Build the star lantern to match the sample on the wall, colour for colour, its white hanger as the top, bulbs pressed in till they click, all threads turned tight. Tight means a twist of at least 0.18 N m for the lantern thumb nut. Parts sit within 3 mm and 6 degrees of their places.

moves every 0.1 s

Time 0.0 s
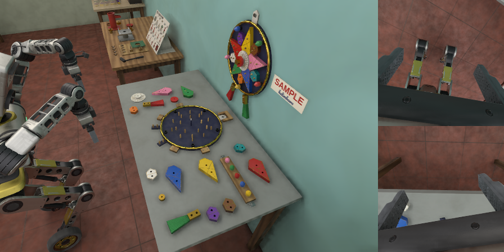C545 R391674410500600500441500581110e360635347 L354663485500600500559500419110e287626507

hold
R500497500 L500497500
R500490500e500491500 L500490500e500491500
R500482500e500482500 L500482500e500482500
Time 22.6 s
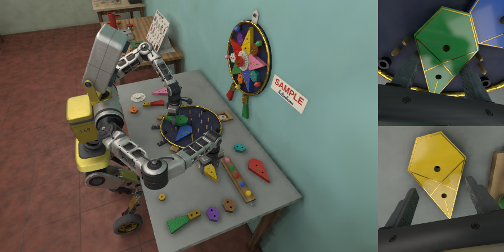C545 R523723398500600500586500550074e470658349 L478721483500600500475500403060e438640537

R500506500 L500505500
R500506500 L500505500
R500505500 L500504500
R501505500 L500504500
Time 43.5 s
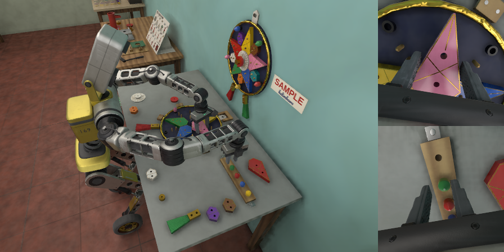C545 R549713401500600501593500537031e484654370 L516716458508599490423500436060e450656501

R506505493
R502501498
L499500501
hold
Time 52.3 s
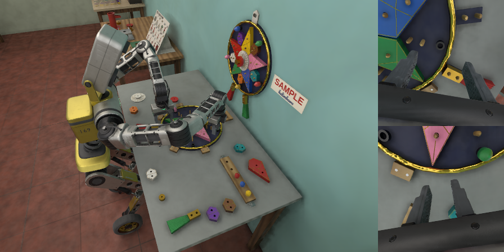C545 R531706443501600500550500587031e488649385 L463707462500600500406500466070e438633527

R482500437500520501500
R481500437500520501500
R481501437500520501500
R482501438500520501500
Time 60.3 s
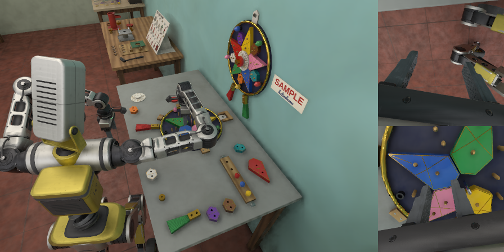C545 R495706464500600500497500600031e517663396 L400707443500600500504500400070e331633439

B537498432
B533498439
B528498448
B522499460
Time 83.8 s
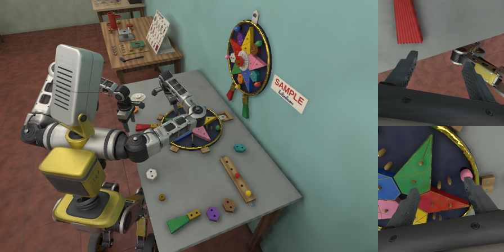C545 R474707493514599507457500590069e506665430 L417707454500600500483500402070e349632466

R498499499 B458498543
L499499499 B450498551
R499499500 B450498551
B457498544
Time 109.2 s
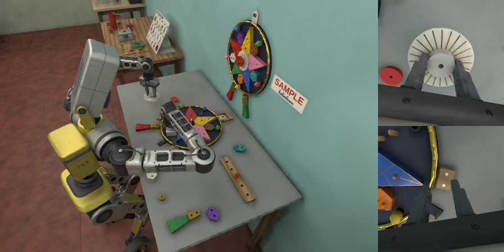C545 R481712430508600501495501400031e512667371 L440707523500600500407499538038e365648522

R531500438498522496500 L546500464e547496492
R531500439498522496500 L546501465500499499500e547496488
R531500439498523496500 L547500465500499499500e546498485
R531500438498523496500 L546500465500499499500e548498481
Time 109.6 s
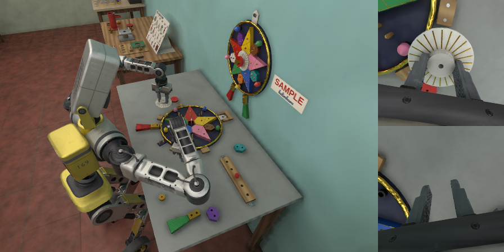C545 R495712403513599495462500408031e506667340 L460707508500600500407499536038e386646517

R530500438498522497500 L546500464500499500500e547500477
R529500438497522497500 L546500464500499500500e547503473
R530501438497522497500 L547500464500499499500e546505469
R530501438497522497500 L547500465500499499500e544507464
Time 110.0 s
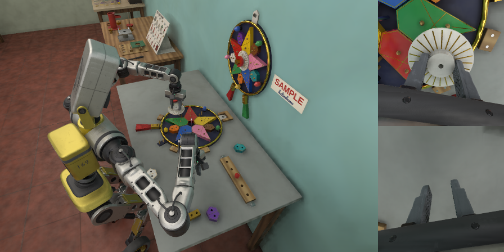C545 R508712376514598487434500425031e488666315 L481707492499600500406499535038e407647506

R529502438496522497500 L546500465500499499500e544508458
R529507440496522497500 L543501467500499499500
R528514441496521497500 L538503473
R524517449497518498500 L528504480
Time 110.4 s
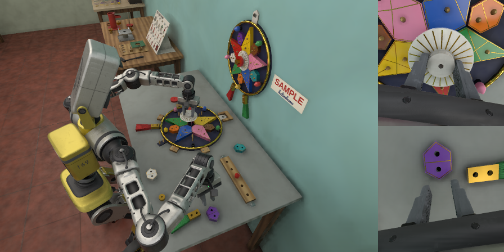C545 R520716350512597478413500450031e473665304 L498708479500600499406500534038e425652487

R517514465497513499500 L515503490
R509510481498508499500 L506501497
R504504493e499504499 L501501500500499500500
Re500505500 L500500500
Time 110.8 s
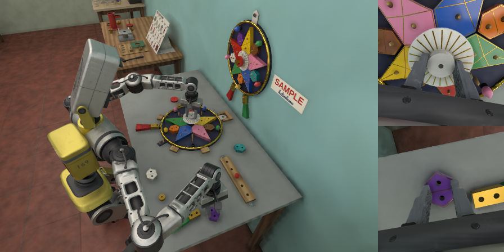C545 R524720343511596475409500459031e470665302 L501709477500600500406500533038e429654480

hold
hold
hold
R500500500500500500530
R501500501500499500500 L500501501
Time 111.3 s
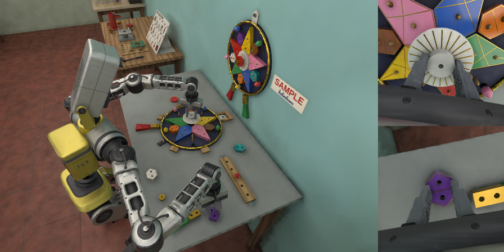C545 R524720343511596475409500459043e470665302 L501709477500600500406500533038e429654480

R503500502 L500503501
R503502502 L500505501
R501504501500500499500 L500505500
R500505500 L500505500
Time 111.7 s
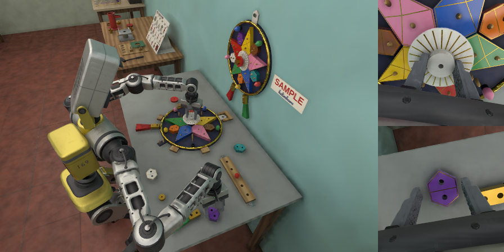C545 R525721343511596475409500458061e471665303 L501711477500600500406500533038e429655480

R500505500 L500505500
R500505500 L500506500
R500505500 L500506500
R500505500 L500505500
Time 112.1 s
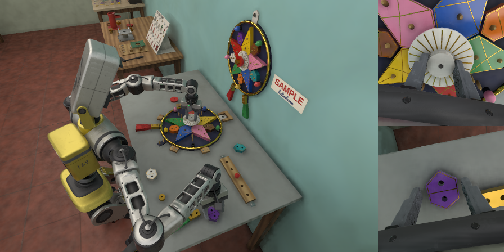C545 R525723343512596475409500458061e471665303 L501713477500600500406500533038e429657481

R500505500 L500505500
R500506500 L500507500
R500506500 L500509500
R501499500 L500501500
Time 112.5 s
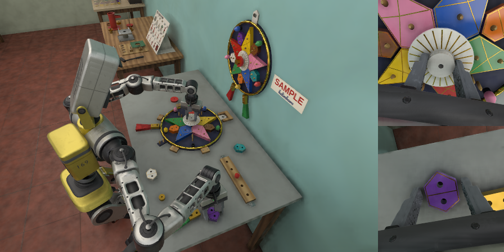C545 R524725343512596475409501458061e471665303 L501713477500600500406500533038e429657481

R501497501
hold
hold
R500500500
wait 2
R500501500 L500499500
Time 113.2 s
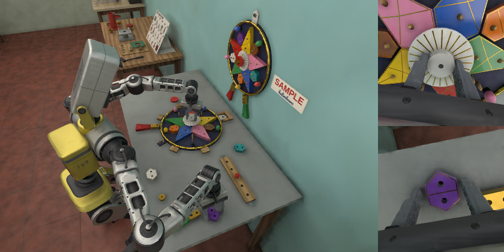C545 R525724343512596475409500458061e471665303 L501713477500600500406500533038e429657481

R500503499 L500498500
R499503499500500501500 L500498499
R499503499
R500503500 L500501499
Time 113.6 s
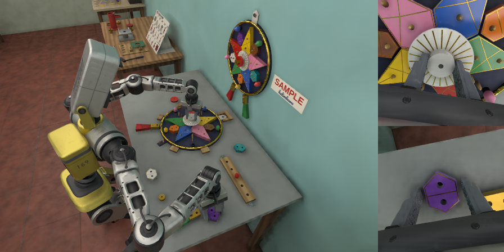C545 R524726343511596475409500458061e471665303 L501713477500600500406500533038e429657481

R500503500 L500504500
L500505500
L500505500
L500505500
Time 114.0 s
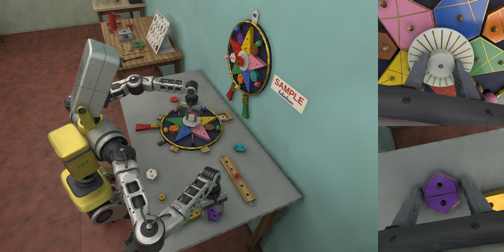C545 R524726343511596475409500458061e471664303 L501715477500600500406500533038e429658481

L500506500
L500505500
L500505500
L500505500
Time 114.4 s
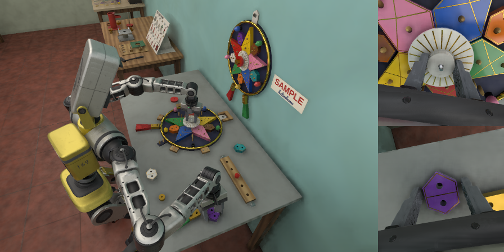C545 R524726343511596475409500458061e471664303 L501717477500600500406500533038e429659481

L500506500
L500505500
L500505500
L500505500
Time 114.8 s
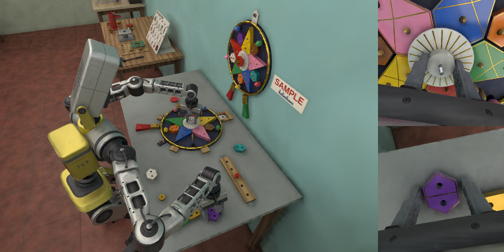C545 R524726343511596475409500458061e471664303 L501719477500600500406500533038e429660481

L500505500
L500503500
hold
hold
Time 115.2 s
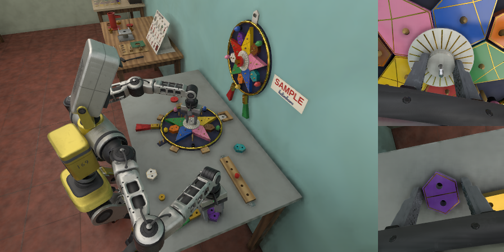C545 R524726343511596475409500458061e471664303 L501720477500600500406500533038e429661481

R500500501500500500479 L500502500500500500528
hold
R501500500
hold
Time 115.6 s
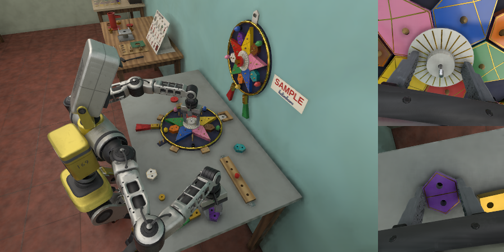C545 R524726343511596475409500458047e471664303 L501720477500600500406500533067e429661482

R500493500 L500496500
R500479500500500500490 L500485500
R499470504500498499500 L498478502
R499473513500495500500 L496482508501500499500
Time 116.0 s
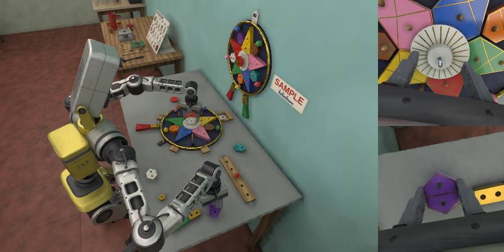C545 R524717344513596476410501456047e471664303 L500714478500600500406500533066e428658482

R499482529499489500500 L492490518502499499500
R500491547499482500500 L488496529502497499500e488490522
R499496560500477500500 L484499537503497499500
R498499566500474501500 L482500540504497499500
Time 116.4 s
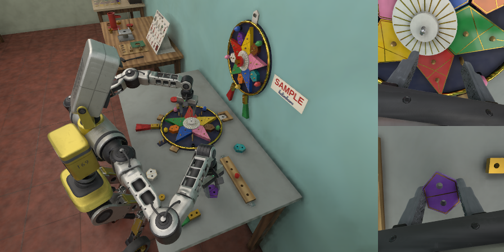C545 R524713366519596479426500433047e482665310 L494712491502600505405500530066e423654491

R497500569500473500500 L482500542504497499500
R497501569501473500500 L482500542503496499500
R498501569501473500500 L482500542503496499500e481495520
R498500569501473500500e532501550 L482500542504497500500e482494516
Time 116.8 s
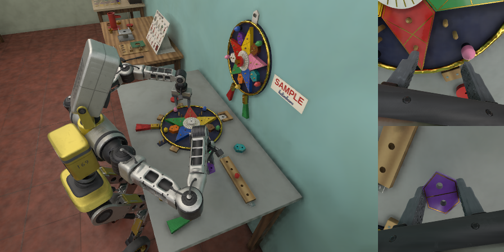C545 R522714396525596488459499409047e499668328 L486712509503599510403501524066e414652502

R498500569500473500500e528499552 L481500542504497500500
R497500569500473500500 L481500541504496499500
R497501569501473500500 L482500542504496499500
R497500570501473500500 L482502542504497499500
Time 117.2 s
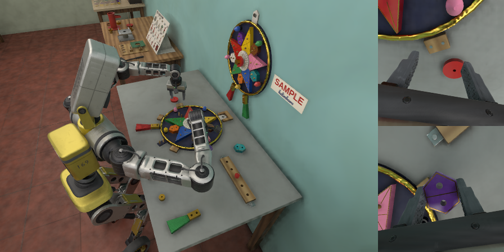C545 R521714426527596499499499400047e510668352 L478712527504599516402500519066e406652508

R497500570501473500500 L482507539504497500500
R497500570501473500500 L485514533503497500500
R497500568501473500500 L489517524503498500500
R496500569501473500500e494496553 L494515514502499500500e497505503
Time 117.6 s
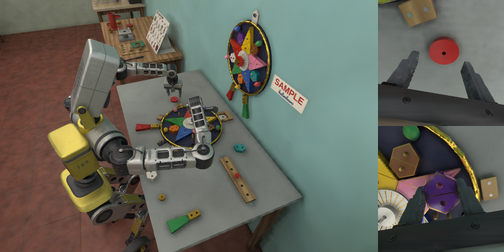C545 R519714457525596510539499408047e511669377 L472718540503598521401500516066e401655513

R496500569501473500500 L498510505e499501500
R497501569501473500500 L500504501
R497503568501474500500
R497505565501475499500
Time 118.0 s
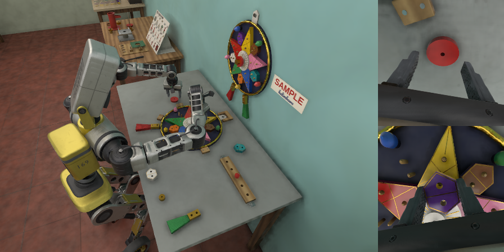C545 R516715486518597518572499430047e504668401 L472720541503598521401500516066e401656513

R497507555501478499500
R499507539501484500500
R501504522501491500500
R502502509
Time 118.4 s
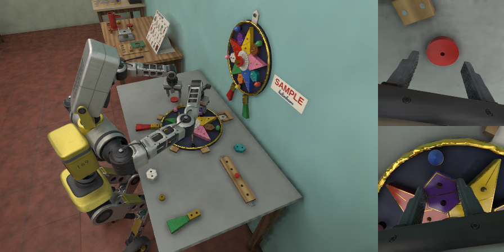C545 R515717501514596522585500447047e493668418 L472720541503598521401500516066e401656513

hold
hold
hold
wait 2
R500502499 L499501500
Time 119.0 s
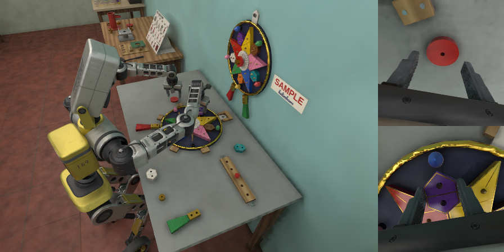C545 R516717501515596523585500447047e493668418 L472720541503598521401500516066e401656513

R501503498 L498503500500499499500
R501504499 L499504500
R500504500 L500505500
R500505500 L500506500
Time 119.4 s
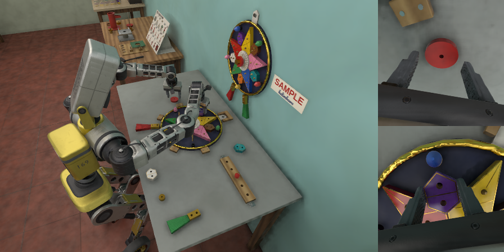C545 R516719501515596522584500446047e493669418 L472722541504598521401501515066e400656513

R500505500 L500506500
R500504499 L500506500
R500504499 L500505500
R501505500 L500505500
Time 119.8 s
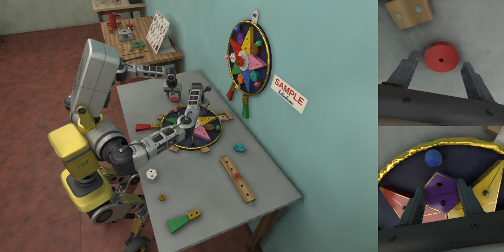C545 R516721501515596523585500447047e494670418 L472724541504598521401501515066e400657513

R501505500 L500506500
R500505500 L500506500
R500505500 L500505500
R500505500
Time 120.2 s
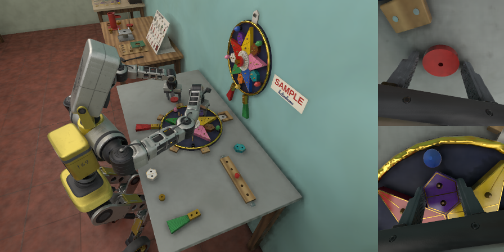C545 R516723501515596523584500446047e493671418 L472727541504598521401501515066e401659513

R500505500
R500505500
R500504500
hold
R500502500
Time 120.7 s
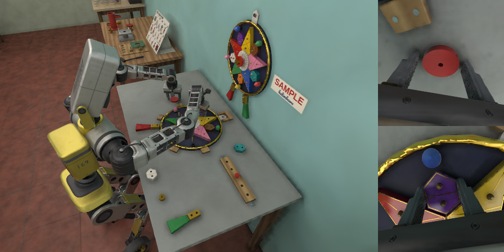C545 R516725501515596523584500446047e493672418 L472727541504598521401501515066e401659513

hold
hold
R500502500500500500510 L500501500500500500479
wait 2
L500500500
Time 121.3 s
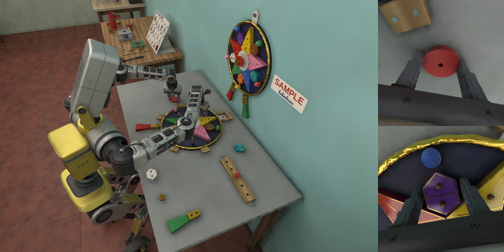C545 R516725501515596523584499446057e494672418 L472727541504598521401501515052e401659513

R500492500500500501500 L500493500
R500477500 L500477500500500501500
R503469496500497501500 L502466497500500501490
R507476489499491501500 L505467489
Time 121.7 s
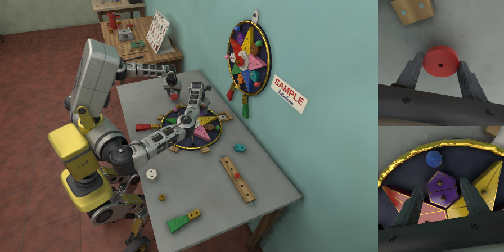C545 R516717501513596523585500448057e494669417 L472718540503598521401500515052e400655513

R516488477496482502500 L511475476e508485492
R526496462493469503500 L519482460e515485486
R535499450491460502500 L524488449e520489482
R539501444490456501500 L526494444e524494479
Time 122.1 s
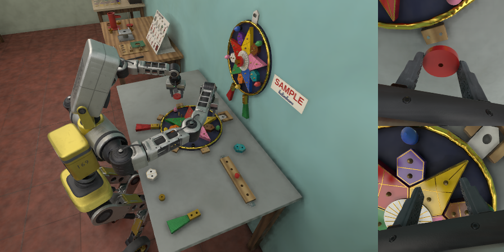C545 R527714485502598517599500487057e500667409 L479710525503598521401500515052e406649508

R541500443490455500500 L526498442e526497476
R542500442490454498500 L526499442e526499473
R542501442491454496500 L526499442e528501469
R543502443491454494500 L526500442e527503465
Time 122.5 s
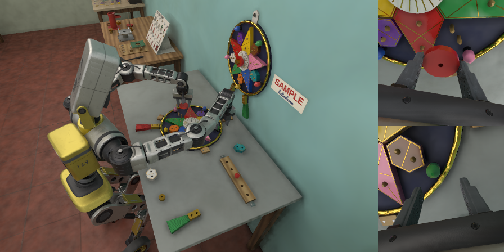C545 R545714460499600502585500553057e505665400 L491709499503598521401500515052e418649496

R544505445492455493500 L525500445e527505462
R543509447494456492500 L521501453e523506464
R536512455496462492500 L515501466
R525511468497473494500 L508500482
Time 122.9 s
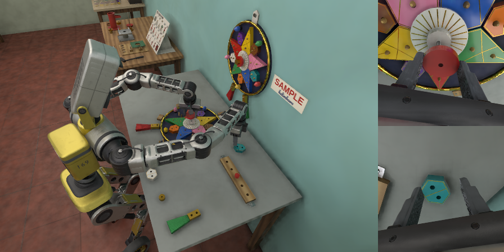C545 R563718438511599496538499593057e510666385 L500709479502598521401499515052e428651481

R514507483498485497500 L503499494
R506503494499494499500 L501500499
hold
hold
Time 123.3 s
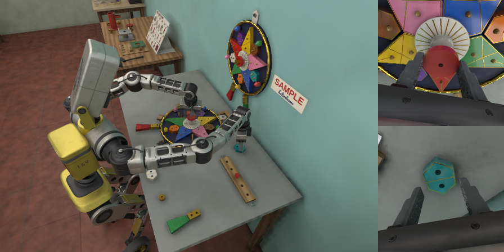C545 R567720433514599496524500597057e511667382 L501709477503598521401500515052e428651479

hold
R499500500500500499504
R499502500 L500502500500499500500
R499504499 L501503500
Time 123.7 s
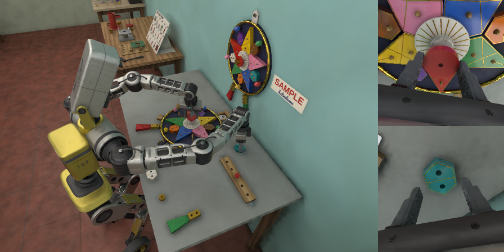C545 R567720433515599496524500597061e511667381 L501710477503598521401500514052e428652479

R499505500 L501505500
R500504500 L500505500
R500504500 L499505499
R500505501 L500506500
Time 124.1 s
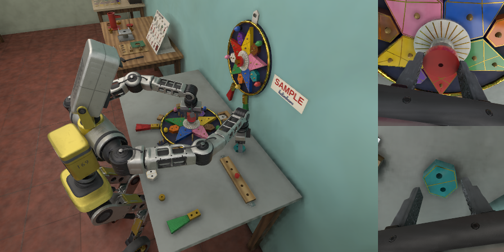C545 R567722433515599496524500597061e511668381 L501712477503598521401500514052e429653479

R500505500 L500506500
R500505500 L500505500
R500505500 L500504500
R500505500 L500505500
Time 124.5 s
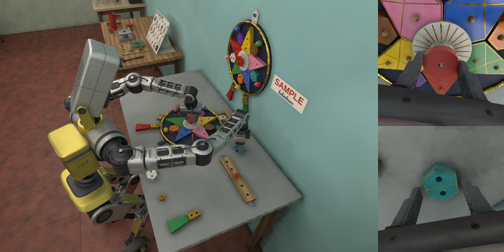C545 R567724433515599496524500597061e511669381 L501714477503598521401500514052e429654479

R500504500 L500505500
R500504500 L500505500
R500505500 L500505500
R500504500 L500505500
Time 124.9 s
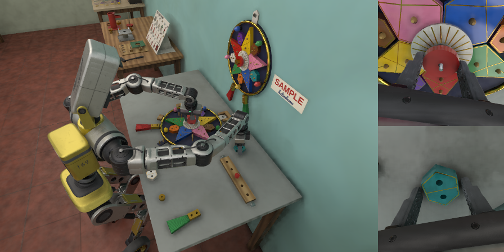C545 R567726433515599496524500597061e511670381 L501716477502598521401500514052e429655480

R500502500
hold
hold
R500500500500500500479 L500501500500500500510
hold
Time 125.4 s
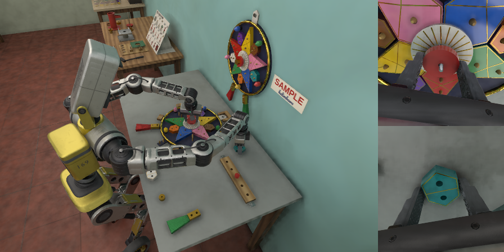C545 R567727433515599496524500597047e511670381 L501717477503598521401500514061e429655480

hold
hold
R500498500 L500498500
R500486500500500500490 L500487500
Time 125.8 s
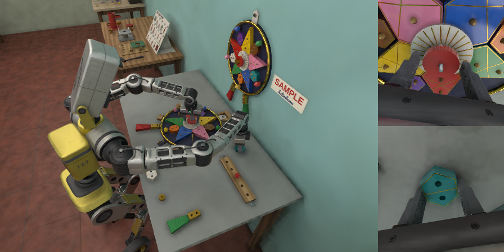C545 R567726433515599496524500597047e511670381 L501716477503598521401500514062e429655480

R499472501500501500500 L499474499
R492470502500505500500 L492474495499498500500
R482477505500510500500 L484483489498496500500e489481512
R466487509500519500500 L470493479497493500500e484479520
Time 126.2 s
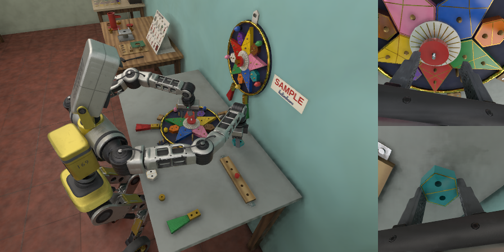C545 R561715435515599495535500594047e511665379 L496707474502598519400500510062e426649482

R451493512500528500500 L457498469495489501500e480480524
R441497515500534500500 L448500463494487501500e478483525
R437499516500536501500 L444500460494486500500e478483522
R434501517500537501500 L443500458493486500500e480484517
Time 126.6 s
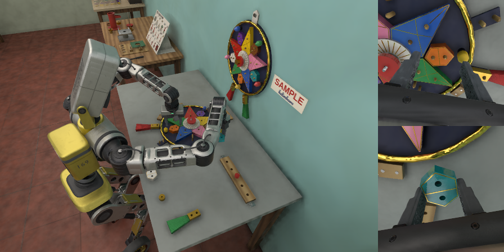C545 R536713441511599488576499565047e511665377 L473707457500599511400501491062e417640492

R433502517500538501500 L443500458493485500500e482486513
R435505517500537501500 L444500460493485500500e485488509
R438507516500534501500e497497517 L447500462494487500500e488488505
R451508513500527501500e497495515 L459500470495490500500e493490501
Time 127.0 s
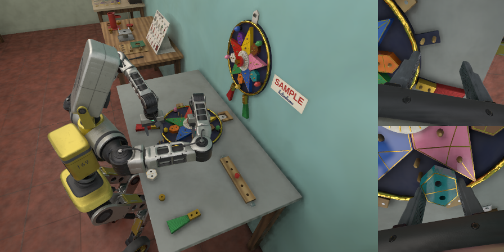C545 R509715448504599485598499519047e510666383 L450707441500600503404501471062e410634496

R468506509500518501500 L473500479496493500500
R484504504500510501500 L487500489498496500500
R494502502 L496501496
hold
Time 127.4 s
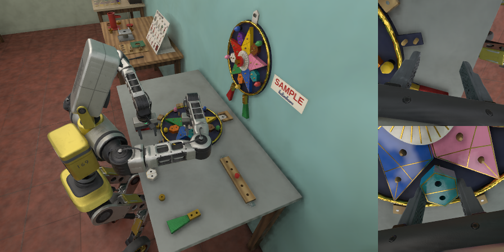C545 R502717449501599484600500506047e510666386 L445707437500600500406500466062e409632496

L500500500
hold
R501501500
R501502500500499500500
R500504500
